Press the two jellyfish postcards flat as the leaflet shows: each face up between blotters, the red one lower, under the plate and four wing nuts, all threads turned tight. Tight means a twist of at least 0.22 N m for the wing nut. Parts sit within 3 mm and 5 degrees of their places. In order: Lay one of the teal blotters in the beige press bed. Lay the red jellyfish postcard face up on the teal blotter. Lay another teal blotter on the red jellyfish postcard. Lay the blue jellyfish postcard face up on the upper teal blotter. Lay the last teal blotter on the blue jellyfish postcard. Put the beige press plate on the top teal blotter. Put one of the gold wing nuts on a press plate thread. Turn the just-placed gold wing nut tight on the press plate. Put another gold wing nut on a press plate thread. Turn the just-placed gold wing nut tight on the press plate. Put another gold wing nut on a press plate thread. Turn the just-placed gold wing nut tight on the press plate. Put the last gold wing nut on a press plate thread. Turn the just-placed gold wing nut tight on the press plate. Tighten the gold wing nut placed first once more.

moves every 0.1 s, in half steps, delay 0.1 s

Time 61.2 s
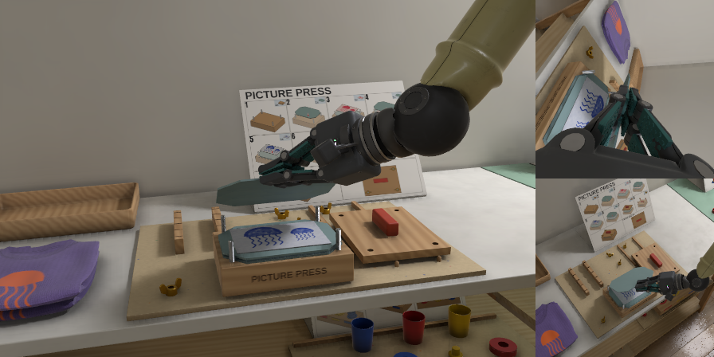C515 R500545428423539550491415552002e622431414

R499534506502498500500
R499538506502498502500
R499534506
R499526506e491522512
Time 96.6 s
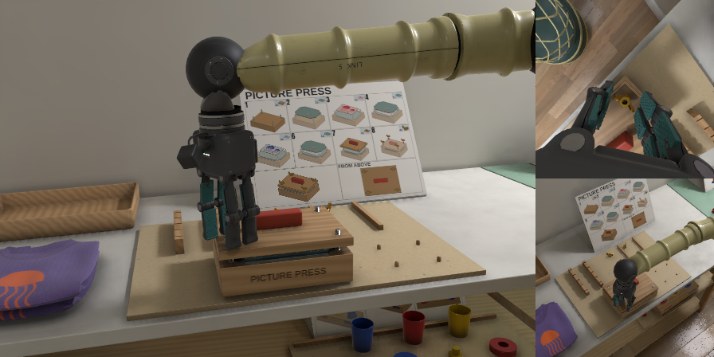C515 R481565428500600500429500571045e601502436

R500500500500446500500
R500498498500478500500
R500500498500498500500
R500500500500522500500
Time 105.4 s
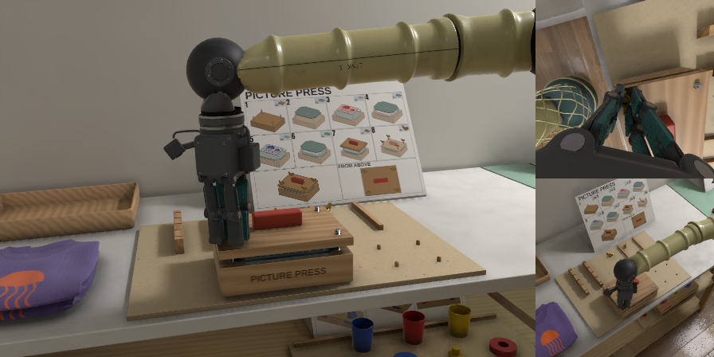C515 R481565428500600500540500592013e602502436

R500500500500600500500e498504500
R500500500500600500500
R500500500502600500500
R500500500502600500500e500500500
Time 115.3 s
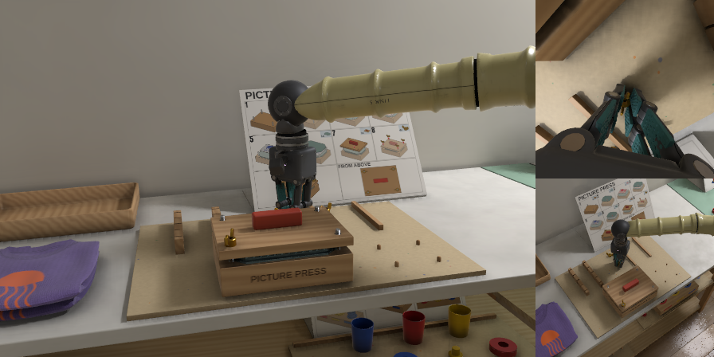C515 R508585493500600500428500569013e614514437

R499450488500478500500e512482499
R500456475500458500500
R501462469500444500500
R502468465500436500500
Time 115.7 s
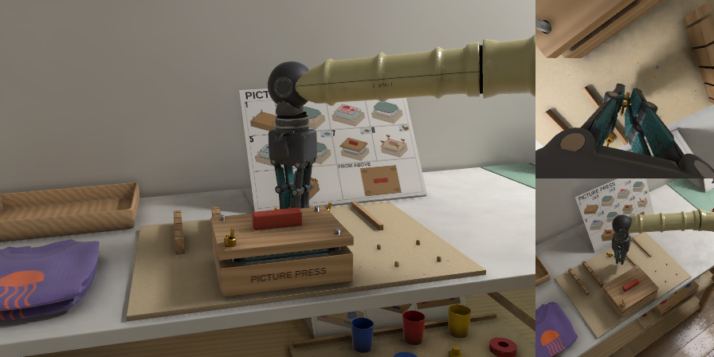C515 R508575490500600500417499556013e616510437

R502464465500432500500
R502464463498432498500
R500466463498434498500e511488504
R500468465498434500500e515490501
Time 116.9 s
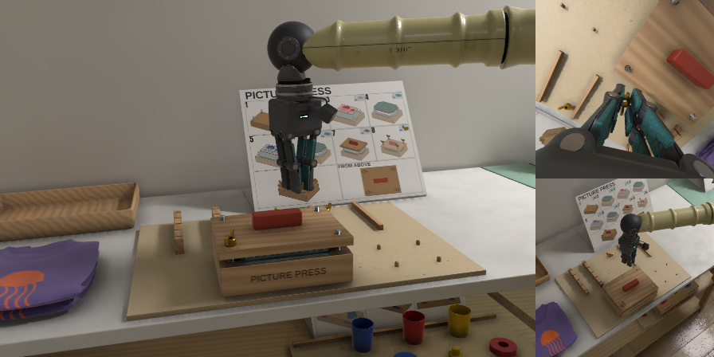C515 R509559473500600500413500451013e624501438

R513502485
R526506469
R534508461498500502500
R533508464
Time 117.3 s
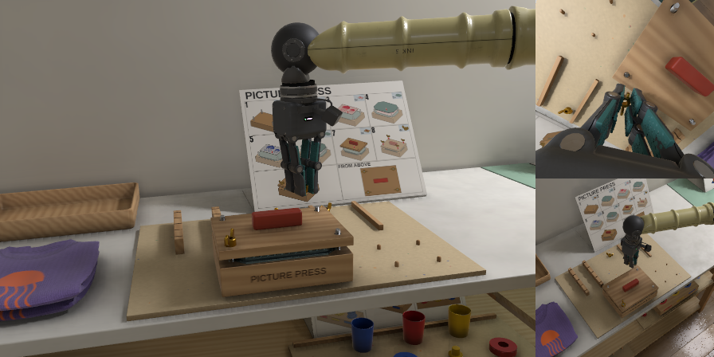C515 R512560470500600501413501451013e628501437

R521514475
R509516488
R503514495
R502510498
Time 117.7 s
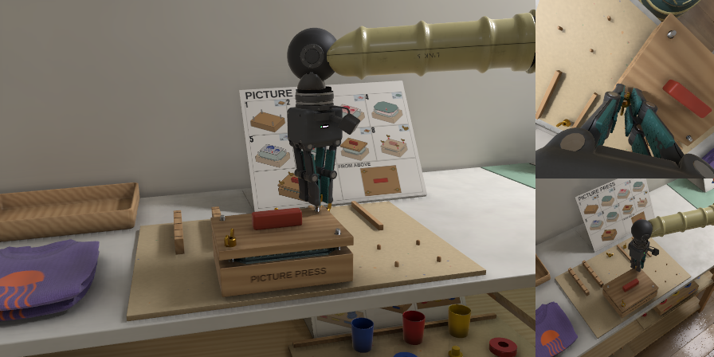C515 R517563464499600500413499451013e634503437

R500508500
R500506500
hold
hold
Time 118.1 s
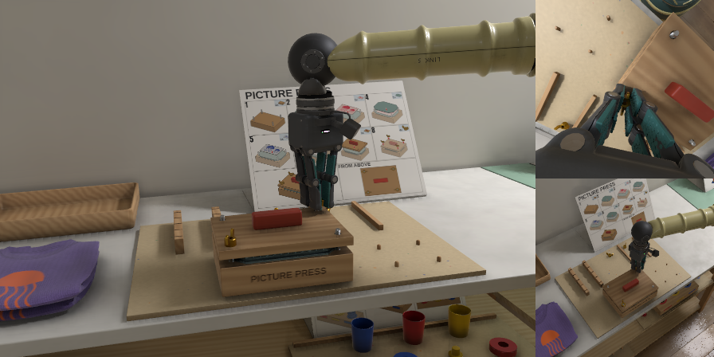C515 R517565464499600500413499451013e635503437

R500504500500542500500e500506500
R500504500500586498500
R500504500500602498500e498504500
R500504500500604498500
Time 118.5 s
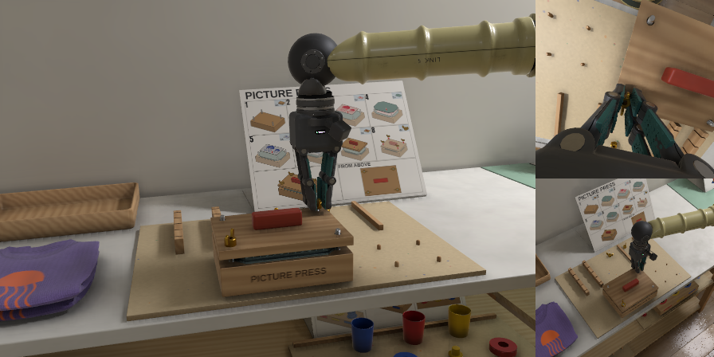C515 R517565464500600500400500490013e634504437

R500504500500602500500
R500504500502604500500
R500504500500604498500
R500504500500602498500
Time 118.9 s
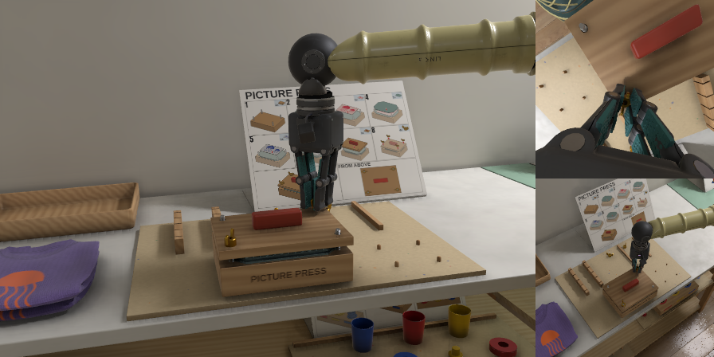C515 R517565464499600500423499564013e635503437

R500504500500602498500
R500504500500602500500
R500504500500604500500
R500504500500604498500
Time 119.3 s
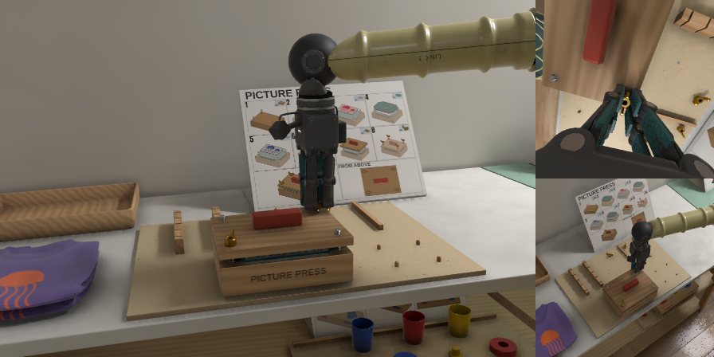C515 R517565464499600500490500599013e635501437

R498504500500602498500
R498504500500602498500e500538502
R500502500500604500500
R500500500500604500500e500514502
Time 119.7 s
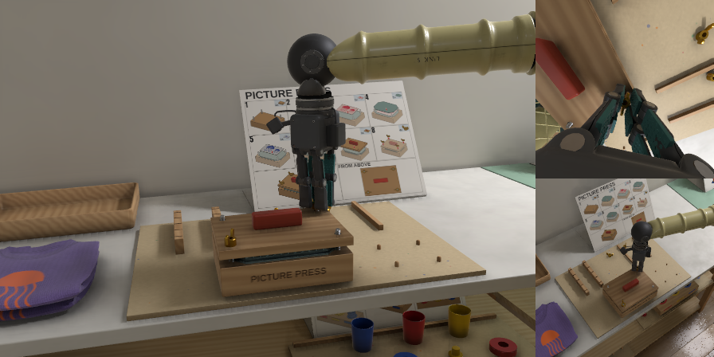C515 R517565464500600500562500578013e634503437

R500498500500604500500
R498496500500602500500
R500494500500574498500e496500501
R500494500500532500500
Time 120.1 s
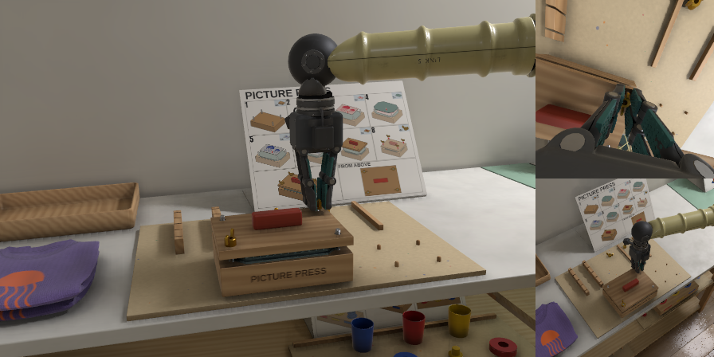C515 R517565464499600500599501513013e635504437

hold
hold
R500498498500500500500
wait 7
R500496500500496500532
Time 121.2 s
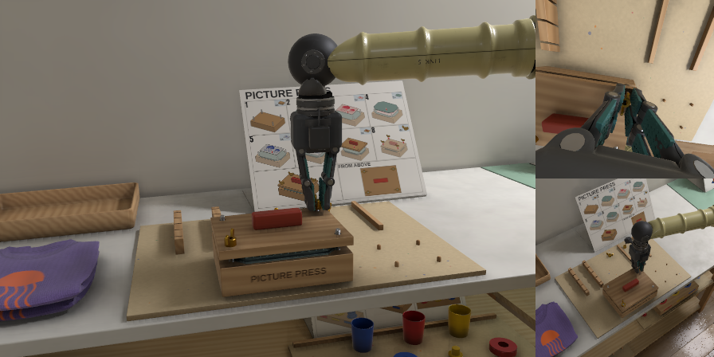C515 R517565464499600500600501506013e635505437

R500496500500486500500
R500496500500452500500
R500500500500416500500
R498500500500402500500e500502500
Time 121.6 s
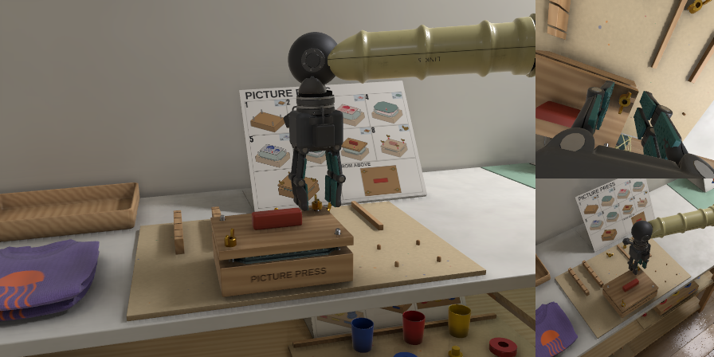C515 R517564464500600500595501532045e635504437

R500500500500398500500
R500500500500400500500
R500500500500400502500e502502502
R500500500500398502500
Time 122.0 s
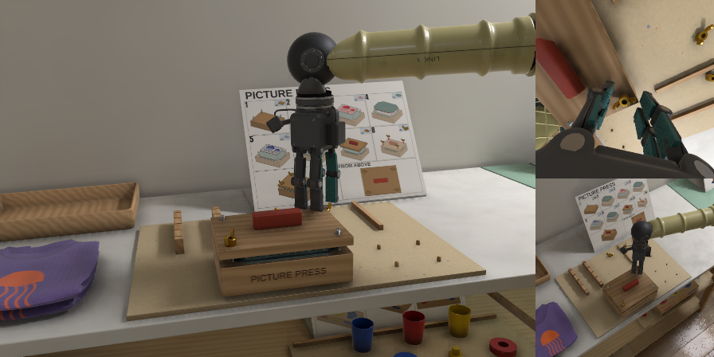C515 R517564464500600500545500589045e634503437

R500500500500400500500e500504502
R500500498500400500500
R500500498500400500500
R500498500500400500500e500500502
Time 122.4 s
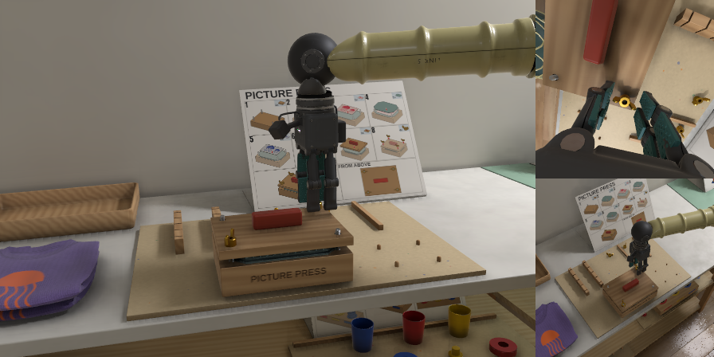C515 R517564464500600500470500595045e634504437

R500500500500404500466
R498502500500436500500
R498500498500472500500
R500498500500498500500
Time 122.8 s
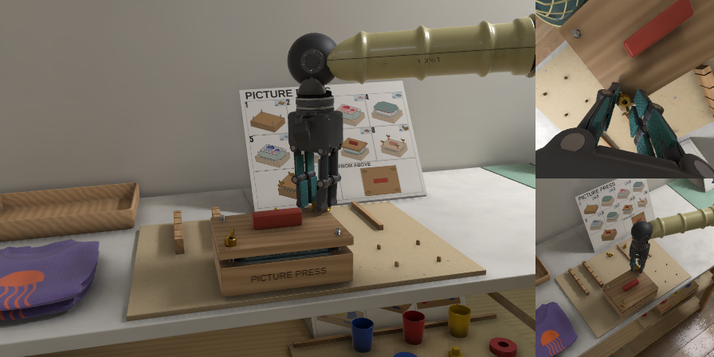C515 R517564464500600500422500563017e634504437

R500500500500516500500
R500500500500550500500e500504502
R500500500500584500500
R500500500500600500500e500502502
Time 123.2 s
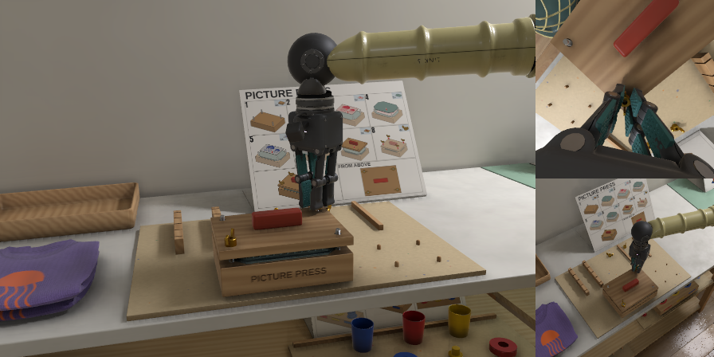C515 R517564464500600500441500581013e634504437

R500500500500602500500
R500500500500602500500e500500502
R500500500500602500500
R500500500500600498500e498502500
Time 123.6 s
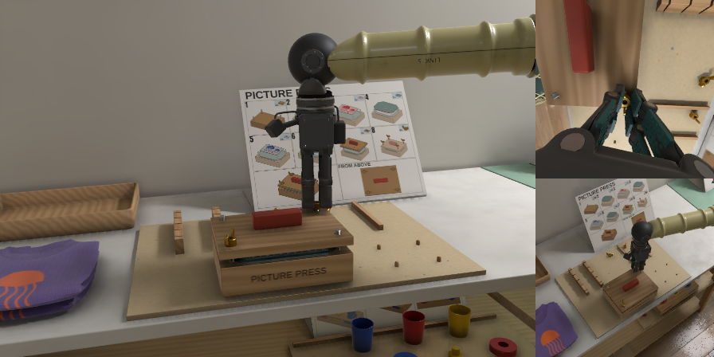C515 R517564464499600500515500599013e635504437

R500500500500602498500
R500500500500604500500e500502502
R500500500502602500500
R500500500500600500500e500500502
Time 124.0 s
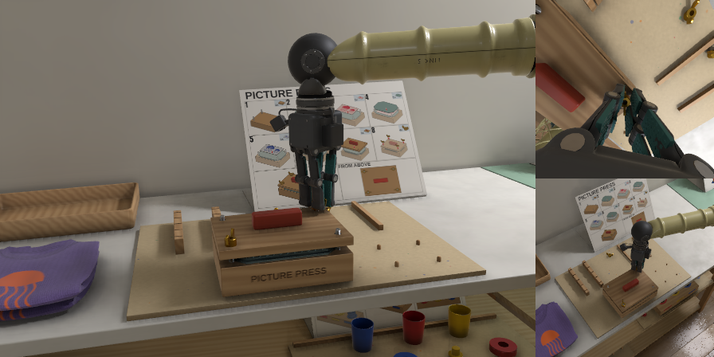C515 R517564464499600500580501559013e635504437

R500500500500600500500
R500500500500602498500e498502500
R500500500500602498500
R500500500500602500500e500500502
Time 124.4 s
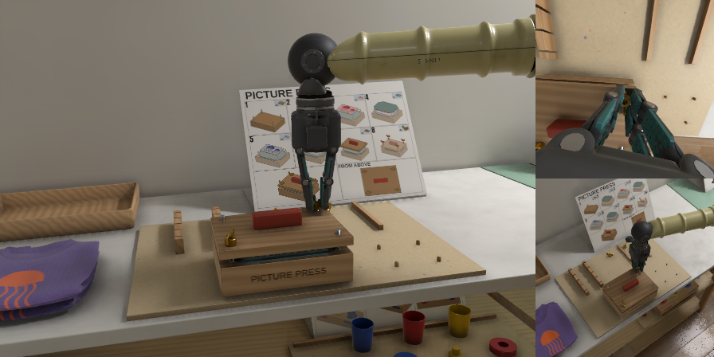C515 R517565464500600500599500486013e634504437

R500500500502596500500
R500500500500564498500
R500500500500524498500
hold
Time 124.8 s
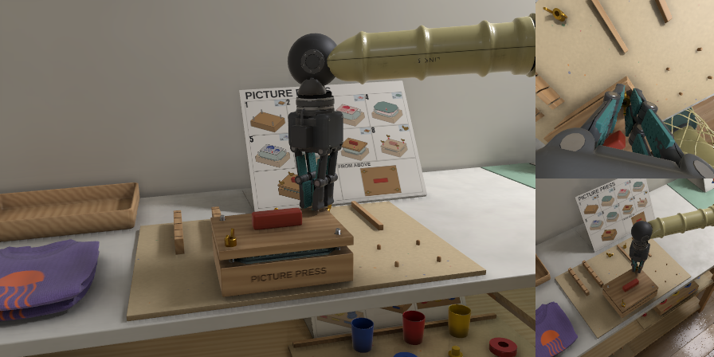C515 R517565464500600500576500435013e634504437

hold
R500500500500494500532
R500500500500484500500e502506502
R500498500500454500500
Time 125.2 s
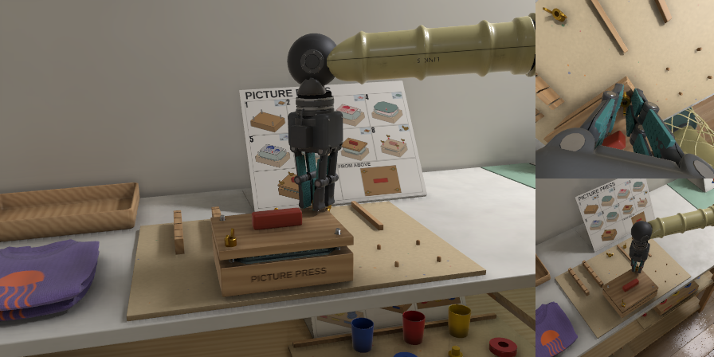C515 R517565464500600500578500437025e634503437

R500498498500420500500
R498498498500404502500e502502502
R498500498500400502500
R500502500500400500500
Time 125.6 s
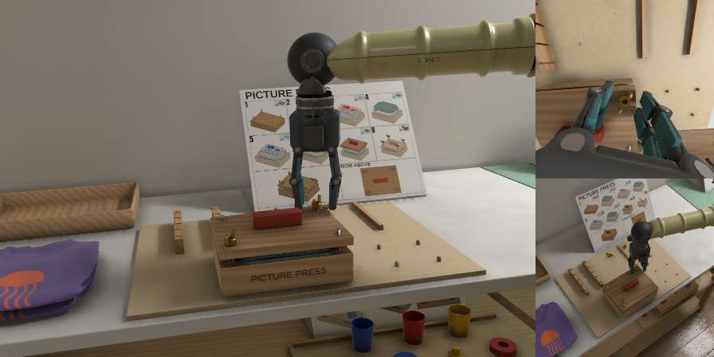C515 R517564464499600500600501492045e634504437

R500500500500402500500e498502500
R500498500500402500500
R500500500500402500500
R500500500500402500500e502502502
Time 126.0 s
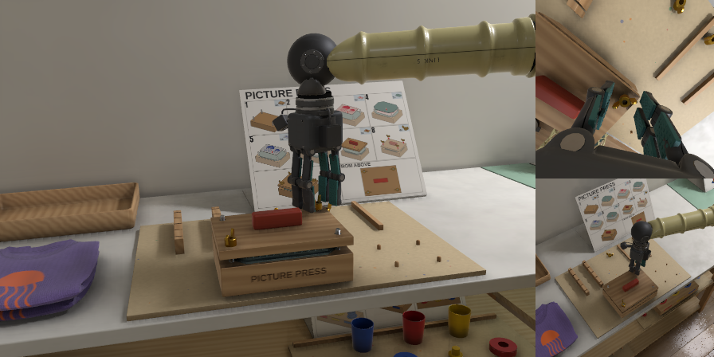C515 R517564464500600500578500563045e634504437

R500500498500402500500
R500500498500402500500
R500500500498402500500e502504502
R500498500498402500500
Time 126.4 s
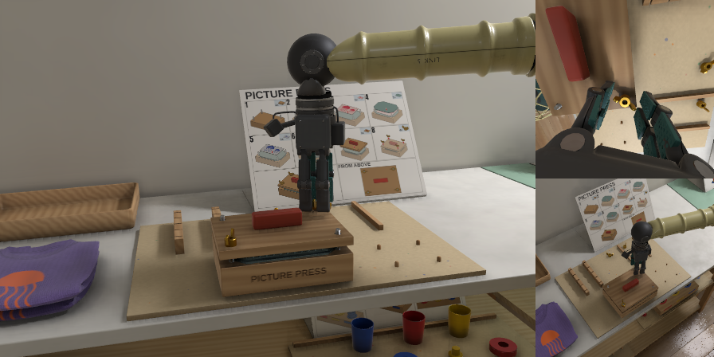C515 R517565464500600500513500599045e634503437

R500500500500412502466
R498498500500444502500
R500500498500478500500
R500500500500500500500
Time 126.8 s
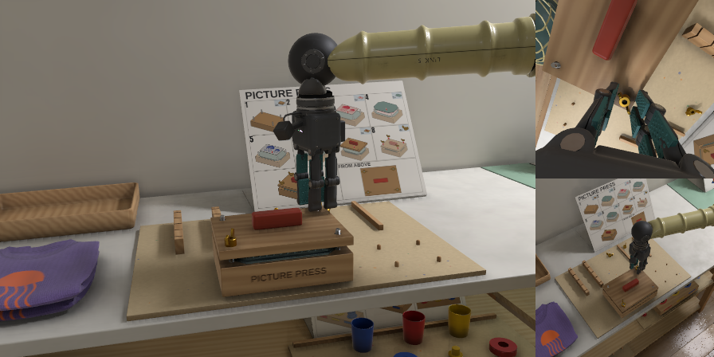C515 R517564464499600500460500592021e635504437

R500500500500522500500
R500500500500558498500e498506500
R500500500500588498500
R500500500500600500500e500502502
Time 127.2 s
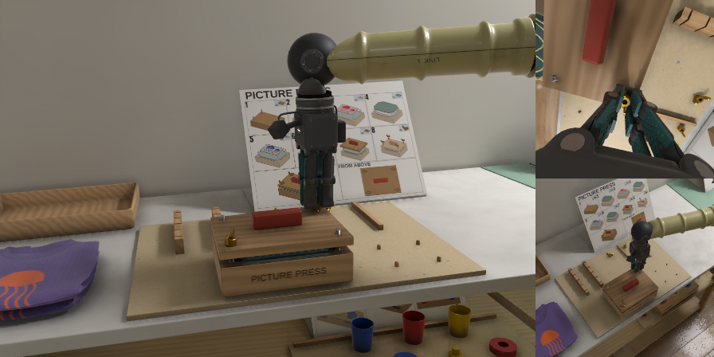C515 R517564464500600500489500599013e634504437

R500500500502602500500
R500500500502602500500e500500502
R500500500500602500500
R500500500500602500500e500502502
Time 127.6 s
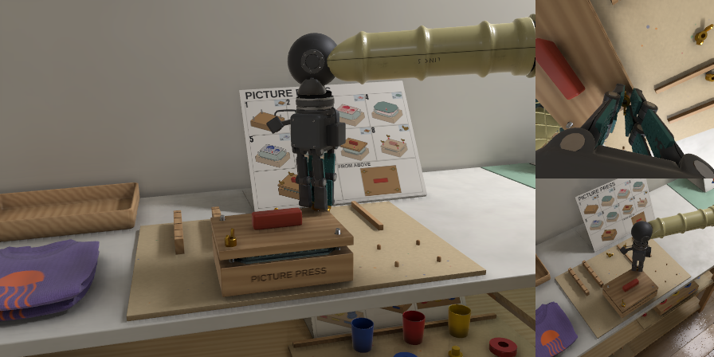C515 R517564464500600500563500578013e634504437

R500500500500602500500
R500500500500602500500e500500502
R500500500500600498500
R500500500500600498500e498502500
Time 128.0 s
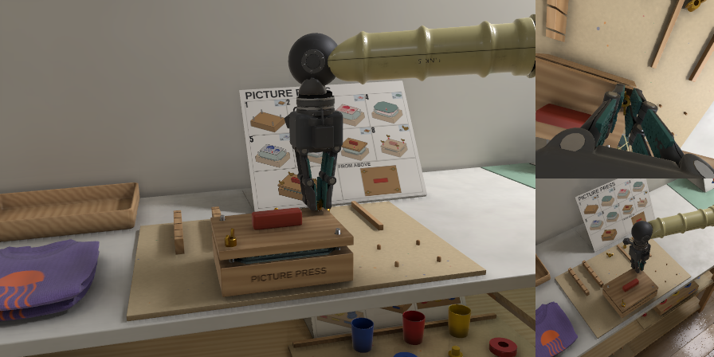C515 R517564464499600500599501511013e635504437

R500500500500602500500
R500500500500602500500
R500500500500582498500e498502500
R500500500500542498500
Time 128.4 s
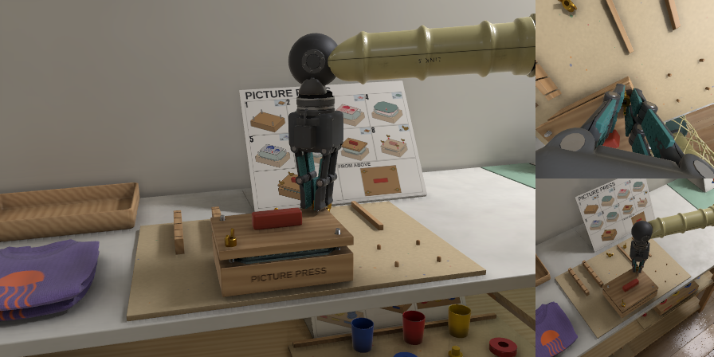C515 R517565464499600500580500440013e635504437

hold
hold
R500500500500496500532
R500500500500486500500
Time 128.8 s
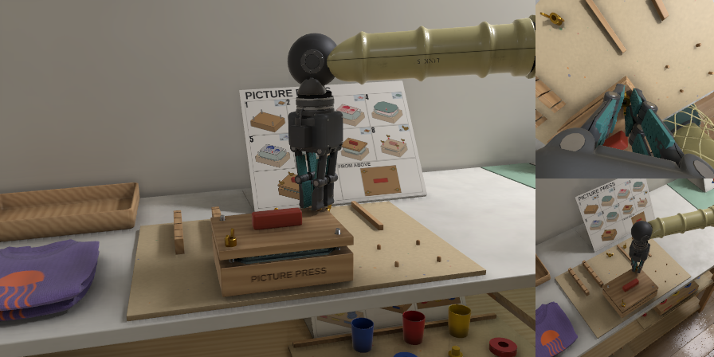C515 R517565464500600500574500432013e634504437

R500500500500452500500
R500500498500418500500
R500500498500404502500e500502502
R500500500500402502500
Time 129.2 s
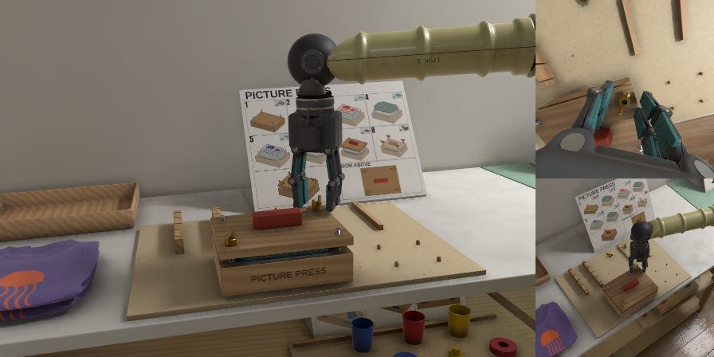C515 R517565464500600500596500471045e634504437

R500500500500402500500e500502502
R498498498500402500500
R498500498500404500500
R500500500500400500500e500502502
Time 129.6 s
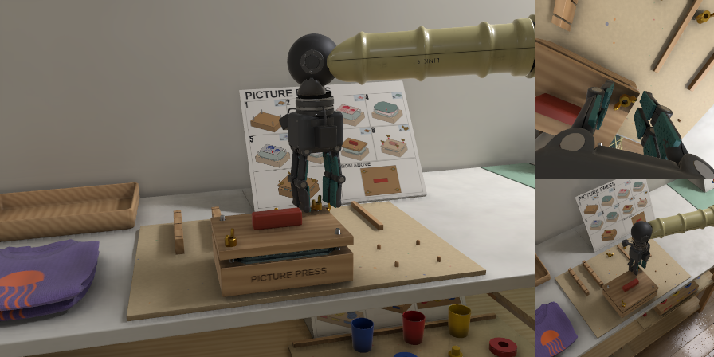C515 R517565464500600500590500544045e634504437

R502500500500400502500
R500500500500402502500
R500498500500402500500e500500502
R500498498500402500500
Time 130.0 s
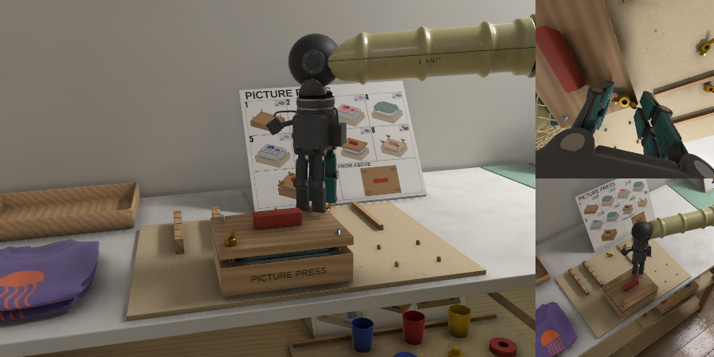C515 R517565464499600500534500594045e635504437

R500500498500402500500
R500500500500412500465e498502500
R498500500500446500500
R498500500500478500500
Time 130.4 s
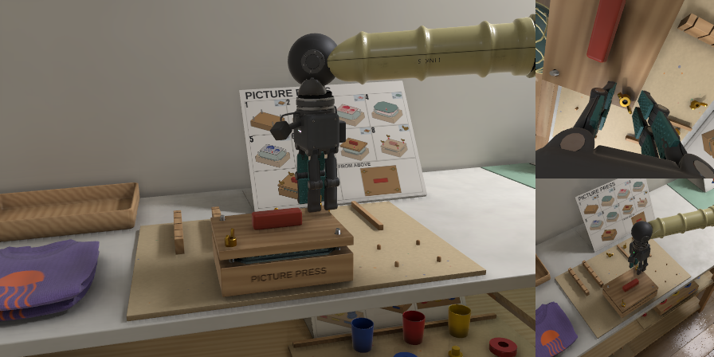C515 R517565464500600500468500595029e634504437

R500500500500500500500
R500500500500522500500
R500500500500558500500
R500500500500588500500
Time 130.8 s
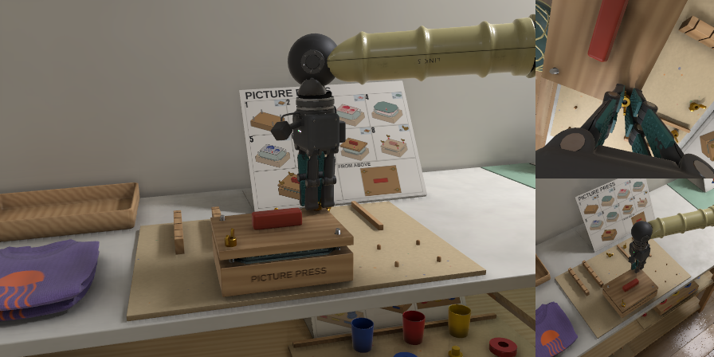C515 R517565464499600500476500597013e634504437

R500500500500598498500e498506500
R500500500500600498500
R500500498500600500500
R500500498502602500500e500502502
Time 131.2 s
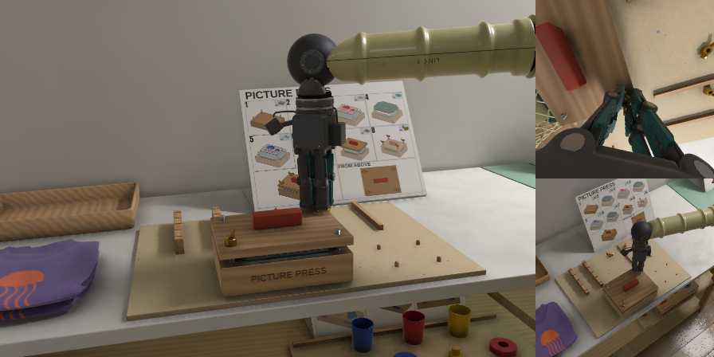C515 R517565464500600500548501588013e634504437

R500500500502602498500
R500500500500600500500
R500500500500600500500e500502502
R500500500500600500500
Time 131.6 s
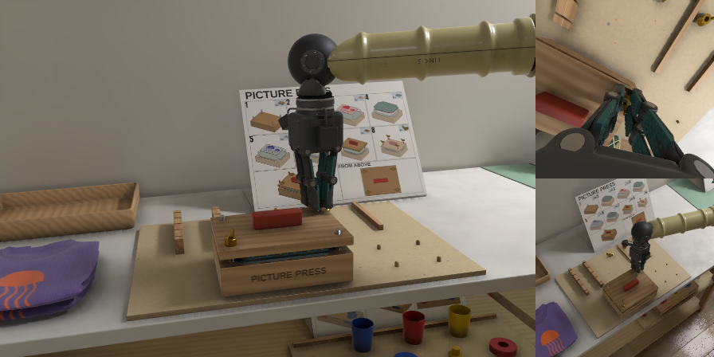C515 R517565464499600500596501528013e635504437

R500500500500600500500e500502502
R500500500500600498500
R500500500500600498500e498502500
R500500498500580500500
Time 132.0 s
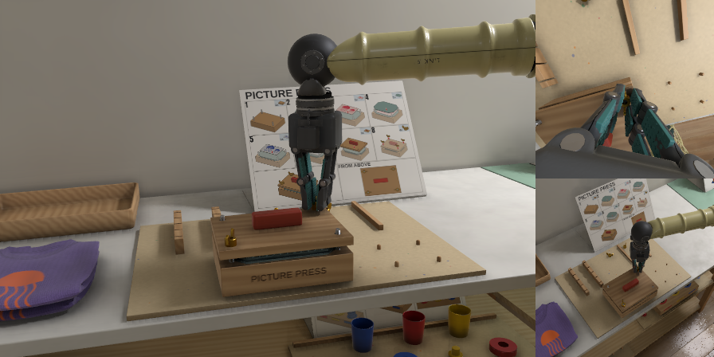C515 R517565464500600500589500453013e634504437

R500500500500540500500
hold
hold
R500500500500496500532
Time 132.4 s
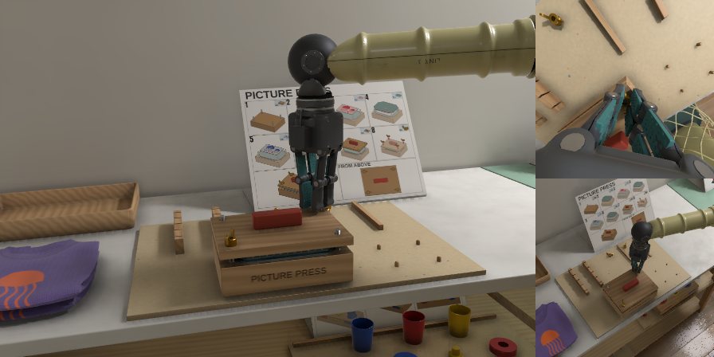C515 R517565464499600500573500431013e634504437

R500500500500486500500
R500500500500454500500
R500500498500420500500e498502500
R500498498500404500500
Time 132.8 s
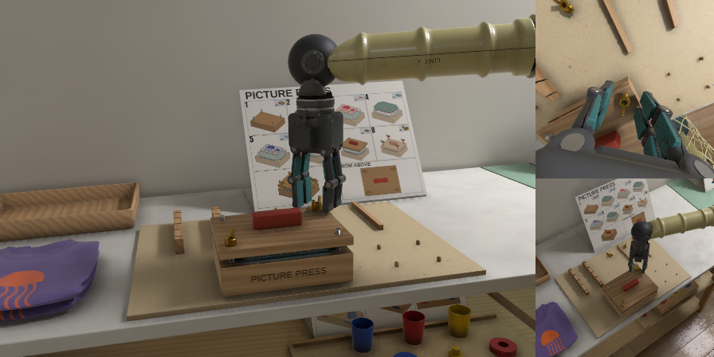C515 R517565464500600500588500452045e635504437

R500500500500400500500
R498498500500400502500e500502502
R500500498500402502500
R500500500500402500500
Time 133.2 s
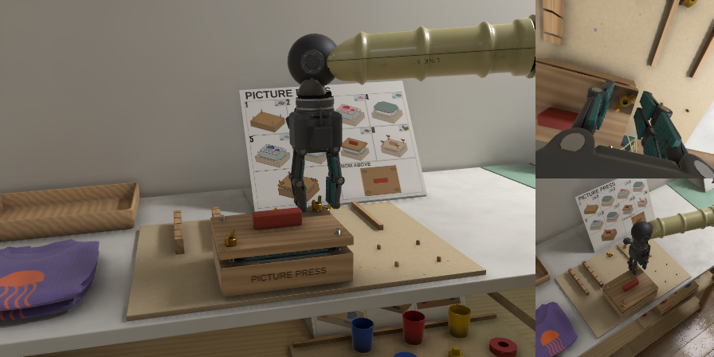C515 R517565464499600500597501526045e634504437

R500500500500402500500e498502500
R500500498500400500500
R500500500500402500500
R500498500500402500500e498502502
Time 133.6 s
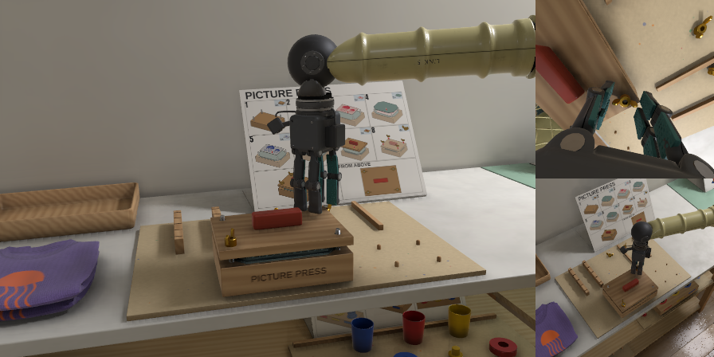C515 R517565464500600500552500585045e634504437

R500500498500402500500
R500500500500404502500
R500498500500414502466e500500502
R500500500500446500500
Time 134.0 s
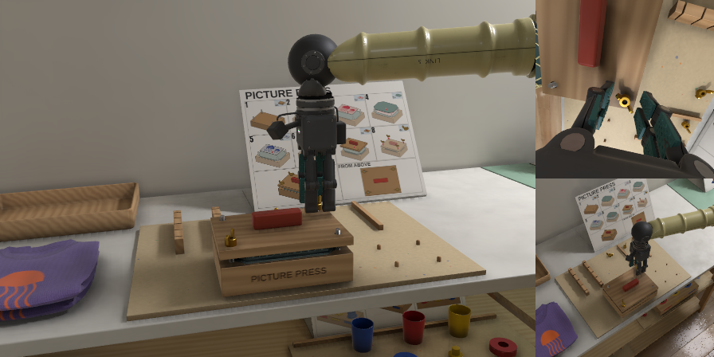C515 R517565464499600500481500598044e635504437

R498500498500476500500
R498500498500498500500
R500500498500522500500
R500500498500560498500e498504502
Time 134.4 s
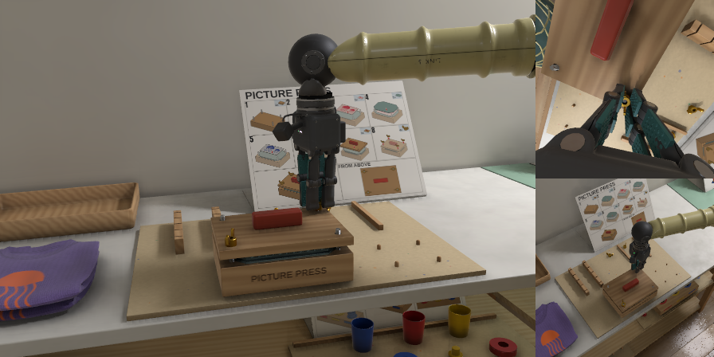C515 R517565464499600500467500595013e635504437

R500500498500588498500
R500500498500600500500
R500500498500600500500e502500502
R500500498500600500500
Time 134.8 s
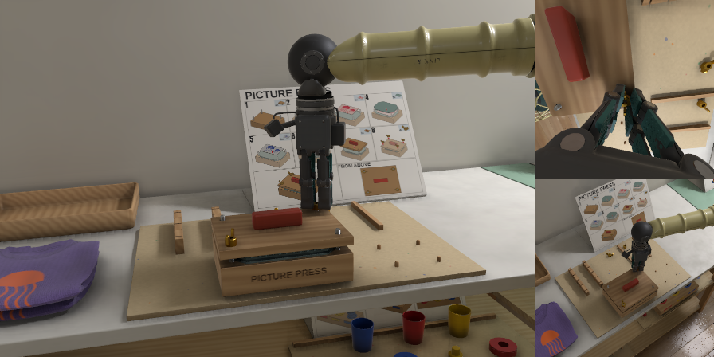C515 R517565464500600500532500595013e634504437

R500500498500602500500e500502502
R500500498500600500500
R500500498500600500500e500502502
R500500498500602500500
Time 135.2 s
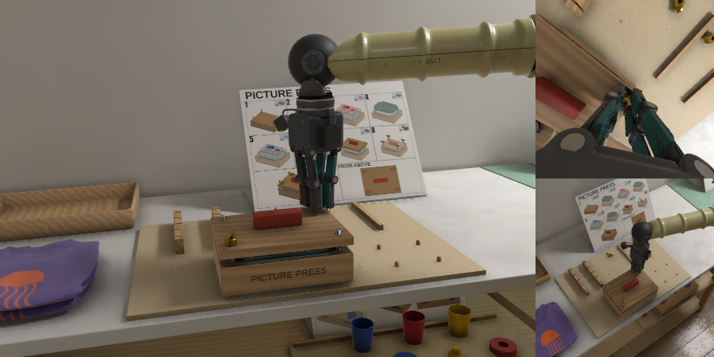C515 R517565464499600500589500546013e635504437

R500500498500602500500e498502502
R500500498500600498500
R500500498500600498500e498504500
R500500498500600500500
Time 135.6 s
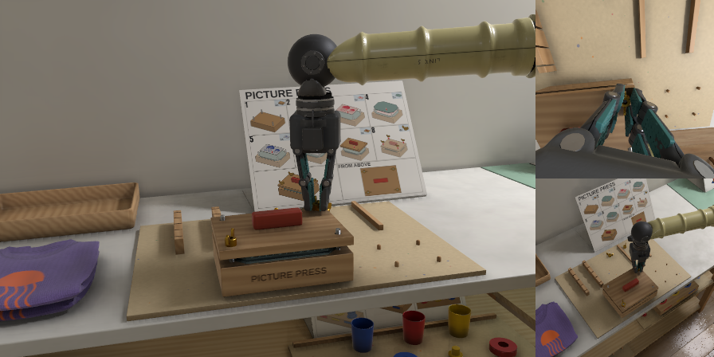C515 R517565464500600500595500470013e634504437

R500500498500580500500
R500500498500540500500
hold
hold
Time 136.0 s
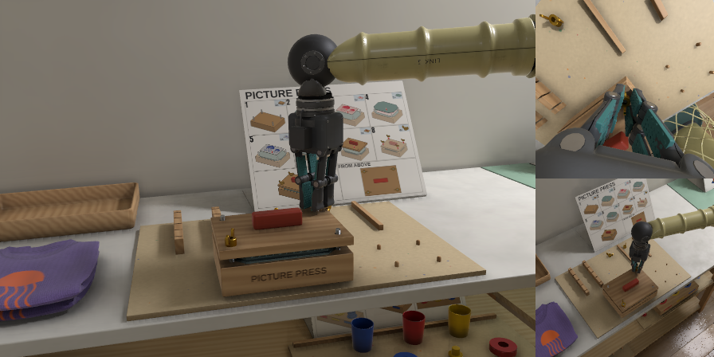C515 R517565464500600500572501431013e634504437

R500500498500496500532
R500500498500486500500
R500500500498452500500e498504500
R500498500500418500500
